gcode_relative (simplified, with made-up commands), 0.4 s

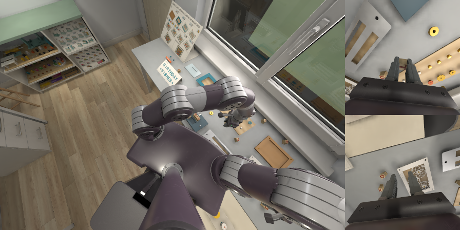R 58 -456 127, 0 0 -100, 50 87 0, 32. L 363 -171 79, 0 0 -100, 98 22 0, 21. Base. Camera -11 24 815, 31 18 -93, 50 -87 0

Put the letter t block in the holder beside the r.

T2 G91 G1 X-5.9 Y99.2 Z12.5 A0.1 B0.0 C-17.4 S0.0
